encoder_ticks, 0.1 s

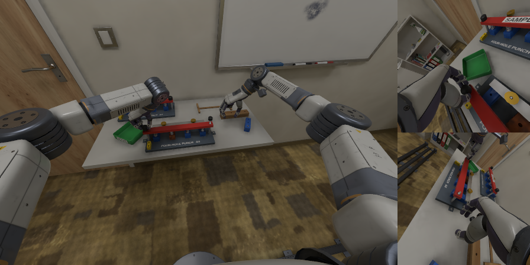R joints 84 38 -78 52 116 -79 -69, 670 -264 97, 0 0 -100, 20 98 0, 41, tips 14 19 124, 24 75 125, 6 75 125, -10 40 66, -22 40 59. L joints 91 18 -93 71 61 -110 124, 648 161 96, 0 1 -100, -27 -96 -1, 20, tips 15 -29 124, 23 -63 125, 6 -63 125, -10 -43 56, -22 -42 51. Torso joints 557. Base. Head -9 44. Camera 131 -13 517, 72 -12 -69, -16 -99 0
3005,2483,1155,2636,3364,1154,1268,41,14,19,124,24,75,125,6,75,125,-10,40,66,-22,40,59,3081,2248,984,2859,2746,801,3454,20,15,-29,124,23,-63,125,6,-63,125,-10,-43,56,-22,-42,51,557,0,0,2048,1943,2544

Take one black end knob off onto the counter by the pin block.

3005,2483,1156,2635,3364,1154,1268,41,15,19,124,24,75,125,6,75,125,-10,40,66,-21,40,59,3081,2246,985,2856,2747,798,3457,5,16,-34,123,23,-60,124,6,-62,124,-10,-42,56,-21,-41,52,557,0,0,2048,1943,2544
